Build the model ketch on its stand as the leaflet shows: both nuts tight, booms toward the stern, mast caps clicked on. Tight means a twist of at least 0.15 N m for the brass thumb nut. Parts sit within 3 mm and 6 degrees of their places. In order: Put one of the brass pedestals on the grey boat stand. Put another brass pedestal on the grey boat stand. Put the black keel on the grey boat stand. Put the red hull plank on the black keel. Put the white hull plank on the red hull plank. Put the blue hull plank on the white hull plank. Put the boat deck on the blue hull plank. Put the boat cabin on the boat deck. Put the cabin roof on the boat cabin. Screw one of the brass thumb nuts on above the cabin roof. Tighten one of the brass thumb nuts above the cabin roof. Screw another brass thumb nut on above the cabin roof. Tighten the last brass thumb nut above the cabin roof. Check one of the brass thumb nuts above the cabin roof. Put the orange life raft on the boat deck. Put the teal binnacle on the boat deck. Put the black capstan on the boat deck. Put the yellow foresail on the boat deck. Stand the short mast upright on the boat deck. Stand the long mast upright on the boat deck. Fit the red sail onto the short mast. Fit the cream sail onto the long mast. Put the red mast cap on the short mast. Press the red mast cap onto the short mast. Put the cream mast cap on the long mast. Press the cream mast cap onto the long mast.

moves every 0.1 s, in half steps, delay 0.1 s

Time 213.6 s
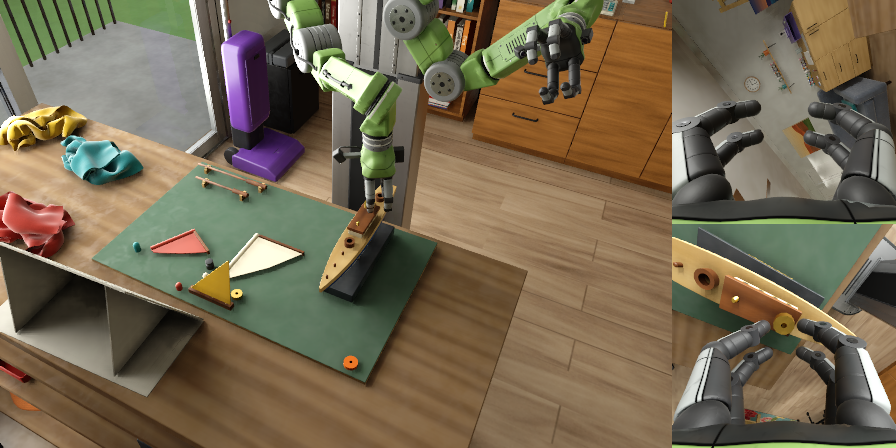C543 R523691474506600502477499597029t518477647i518523647m482522647r482478647e488637543 L589609458455509411548586485046t518531631i518469631m482469631r482531631e566653542

R489498515500388500500
R487498513500388500500
R486498512500388500500
R483500508500388500500
R483498504500388500500
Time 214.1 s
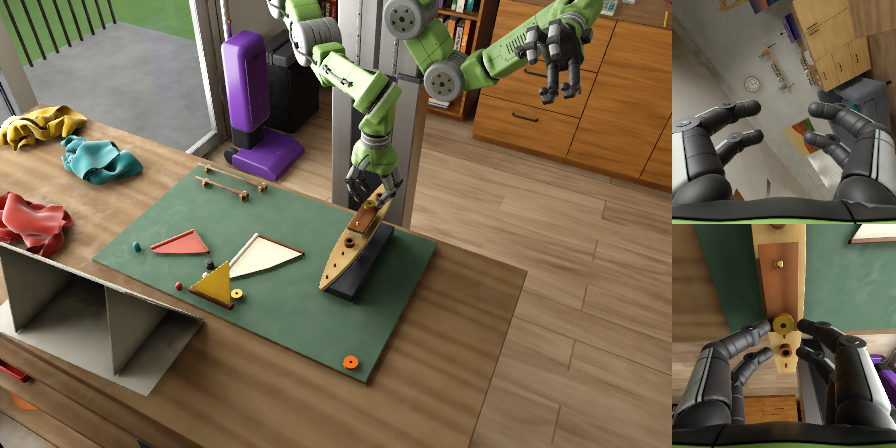C543 R520691477501600506404499527029t518477647i518523647m482522647r482478647e488633544 L589609458455509411548586485046t518531631i518469631m482469631r482531631e566653542

R484498502500388500500
R485500499500386500500
R485506496498386500500
R488510493500396500500
R493508496500436500500
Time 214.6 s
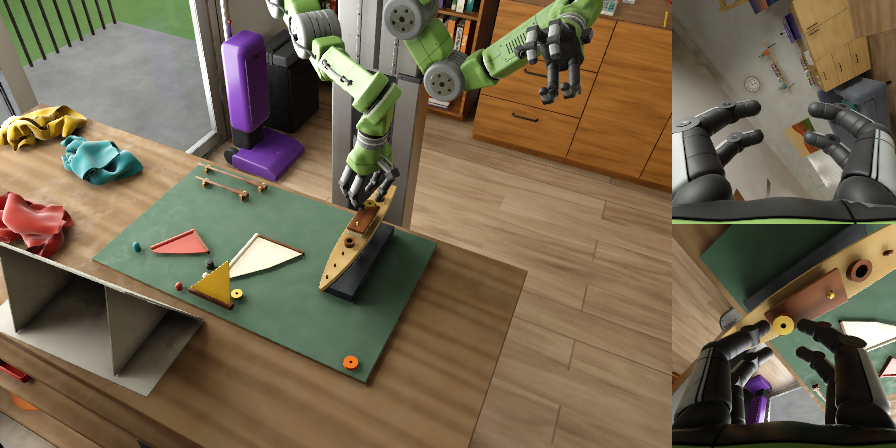C543 R515692476495600504429499430029t518477647i518523647m482522647r482478647e488629544 L589609458455509411548586485046t518531631i518469631m482469631r482531631e566653542

R498500500500478500500
hold
hold
hold
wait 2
R497500503500502500500t501503500i500498500m500498500r500502500
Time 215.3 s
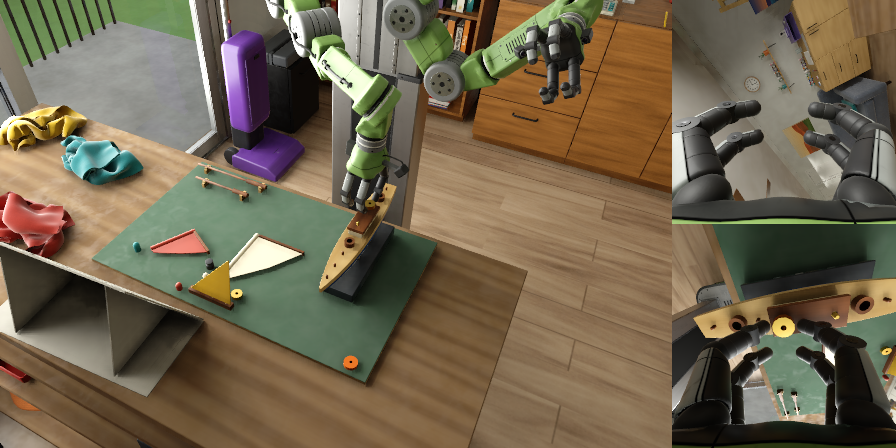C543 R515692475494600503443500418029t518477647i518523647m482522647r482478647e488629544 L589609458455509411548586485046t518531631i518469631m482469631r482531631e566653542

R497500503500504500500t501508497i500488496m500489496r500511496
R499498504498506500500t500503500i500497500m500498500r500502500
R501498504498516500500t500505498i500494498m500494498r500506498
R506498507500552500500t500513496i500484494m500486495r500514495
R509498510500590500500t500520492i500474488m500476489r500524489
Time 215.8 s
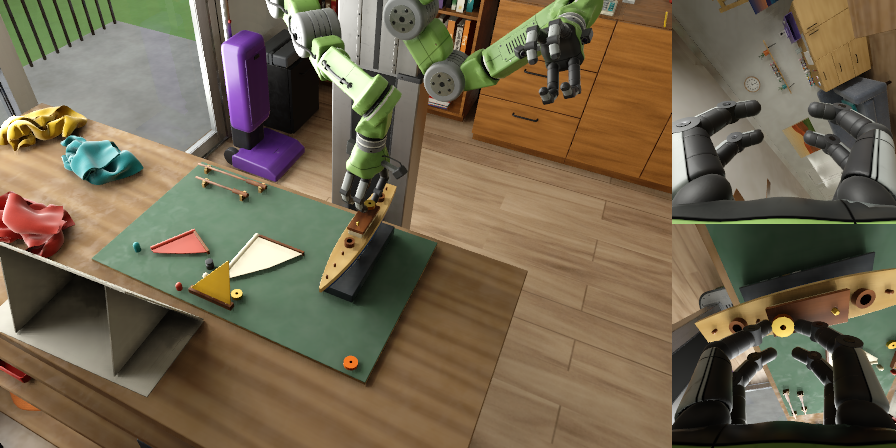C543 R515693476495600504428499430019t518482646i518517646m482512644r482488644e488629544 L589609458455509411548586485046t518531631i518469631m482469631r482531631e566653542

R513498511500608498500t500517493i500477490m500482492r500517492
R514498507498612499500t500515494i500480492m500491497r500509497
R513498503500612500500t500512496i500484494m500496499r500504499
R515496501500612500500t500509497i500488496m500500501r500501500
R514498497500612500500t500507498i500491498m500502501r500498501
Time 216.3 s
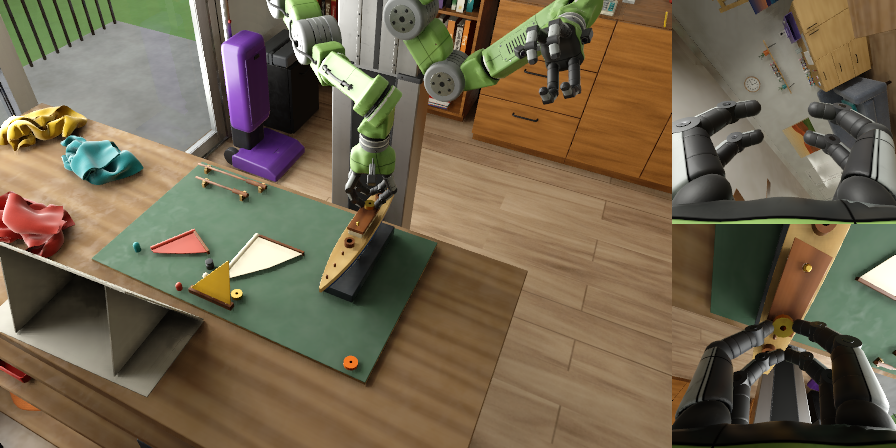C543 R520693477501600507404499526018t518482646i518517646m482506643r482494642e488634544 L589609458455509411548586485046t518531631i518469631m482469631r482531631e566653542

R513498493500614500500t500506499i500494499m500504502r500496502
R510498491498614500500t501504499i500495499m500506502r500494502
R508498490498612500500t501503499i500496499m500506502r500494502
R503500489500612500500t500502499i500497499m500505502r500495502
R501500487500612498500m500504501r500496501
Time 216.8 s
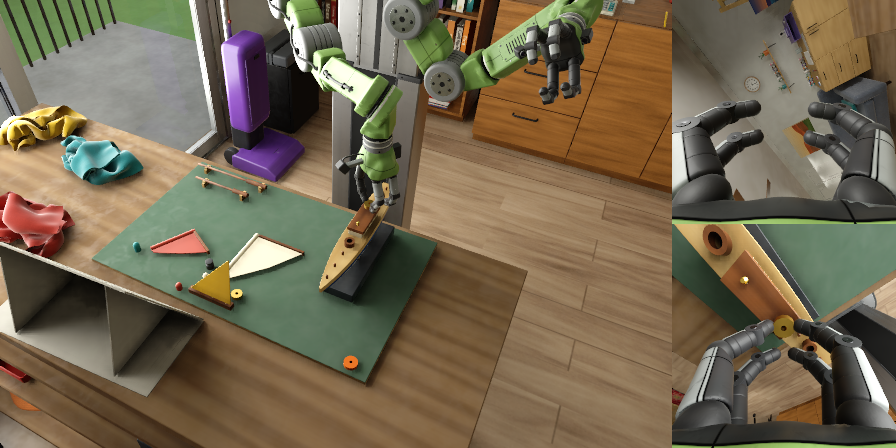C543 R523693474506600502477499597020t518482647i518518647m482513645r482487645e488638543 L589609458455509411548586485046t518531631i518469631m482469631r482531631e566653542

R499498488500610500500t500502499i499498499r500497501
R495498489500612500500i499498499m500502500
R493498489498612500500i499498499
R489498490498612500500i499496499m500499500r500501500
R488500493500612500500t500504499i499493498m500496499r500504499
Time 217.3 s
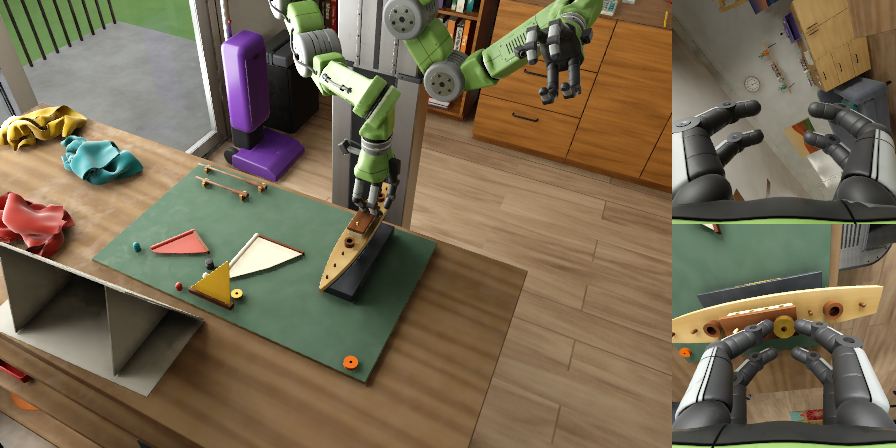C543 R521693470504600496573500569021t518482647i518519646m482516646r482484646e488641543 L589609458455509411548586485046t518531631i518469631m482469631r482531631e566653542

R485500496500612500500t500505499i499492498m500495499
R483498498500612500500i499493498
R484498500498612500500t500503499i499494499m500499500
R483498504498612500500t500502499i499495498m500502500r500499500
R483500508500612500500i499496499m500503501r500497501
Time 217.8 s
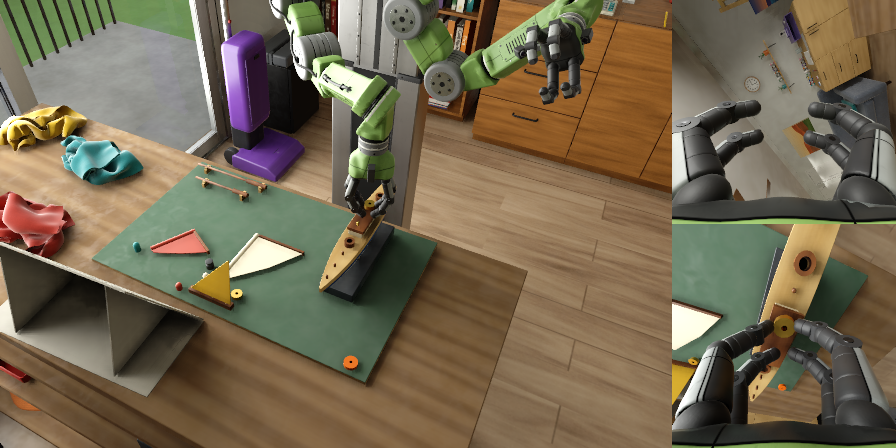C543 R517693469498600494595500470020t518483647i518519647m482512645r482487645e488642543 L589609458455509411548586485046t518531631i518469631m482469631r482531631e566653542

R484500510500612500500i499497499m500504501
R486498512500612500500t500501500i499497500r500497501
R489498515498612500500i499497500
R492500516498612500500i499497499
R496500519500612500500m500501500r500499500
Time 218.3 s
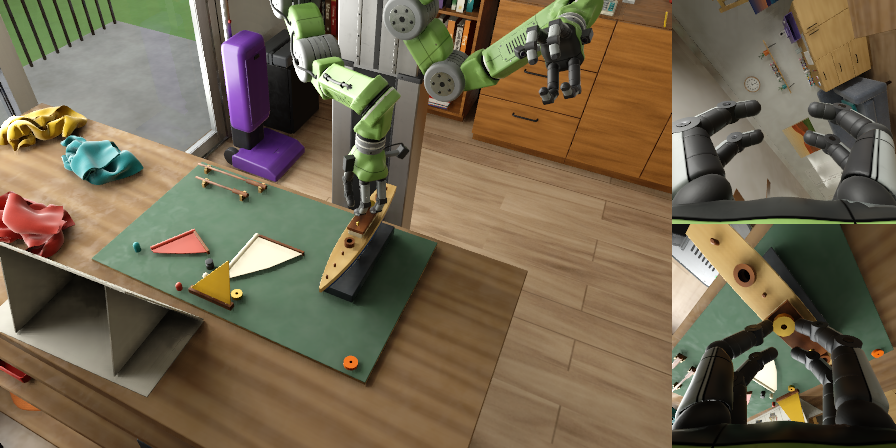C543 R514693472494600498521499402022t518481647i518519647m482516646r482484646e488644543 L589609458455509411548586485046t518531631i518469631m482469631r482531631e566653542

R500500518500604500500
R503498512500564500500i499498499
R501498506500524500500
hold
Ri499498500
